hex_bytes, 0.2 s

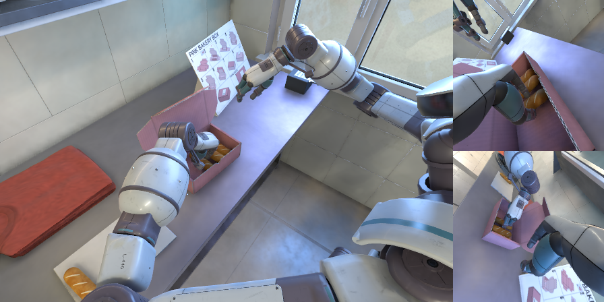R 98 536 772, -27 93 24, -86 -13 -49, 22, tips 22 29 153, 23 87 155, 8 54 93. L -58 710 613, -17 97 16, -67 1 -74, 19, tips 21 -30 153, 23 -84 154, 9 -55 79. Camera 738, 3 73 68, 100 -4 0

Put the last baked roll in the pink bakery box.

800800800800800800D1D8008008008008008008008008007D980075C800800800C867FE84A7FF7F37B080080080D834
